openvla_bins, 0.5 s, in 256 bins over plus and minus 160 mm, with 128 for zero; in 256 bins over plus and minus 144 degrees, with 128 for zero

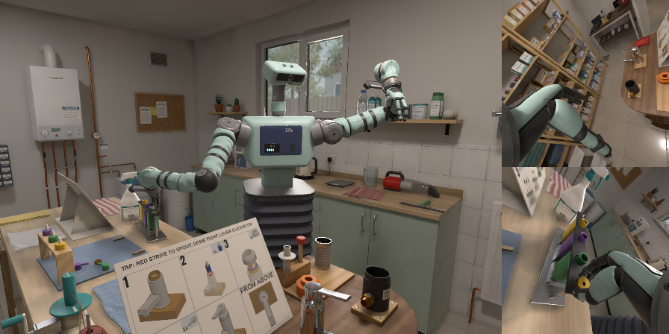R -442 201 1360, 1 99 15, -9 -15 98, 19, tips 13 25 104, 18 56 105, 3 57 105. L 519 -178 1076, 0 99 17, -9 -17 98, 81, tips 13 10 103, 18 -89 104, 3 -90 105. Base. Camera 571, -1 -99 -17

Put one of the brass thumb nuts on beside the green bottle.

128 128 131 128 178 137 14 127 127 128 128 128 128 128 128 128 128 128 128 128 128 128 255 128 128 128 128 128 128 128 128 128 128 128 128
